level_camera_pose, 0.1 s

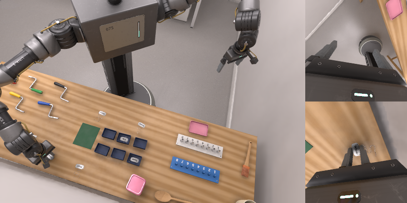R -483 1086 203, 0 100 0, -61 0 -80, 22. L 442 808 621, 0 100 0, -91 0 -42, 110. Base. Camera 1100, 5 89 45, 100 -6 0
R379772301500600500439500420022 L611702405500600500409500458110 B500500500

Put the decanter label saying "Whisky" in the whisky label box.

R379772301500600500439500420017 L610702405
